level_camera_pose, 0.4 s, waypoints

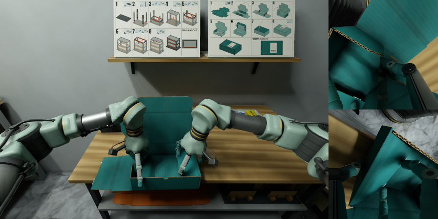R 86 467 367, -19 98 3, -98 -19 -3, 80, tips 0 -49 147, 42 25 147, -40 23 147. L -102 470 379, 1 100 0, -96 0 30, 68, tips 0 6 145, 97 -55 128, -7 -6 147. Base. Head 0 31. Camera 520, 0 52 86, 100 0 0
R521617342481598503402481497080t500500500i500500500m500500500 L474618345501600500404500530068t500500500i500500500m500500500 B500500500 E500500

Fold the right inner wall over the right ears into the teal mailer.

R524617342492600504400492498008t500530493i465478487m534481488 L474619345500600502405499530054t500495497i499502502m507507496 E501501
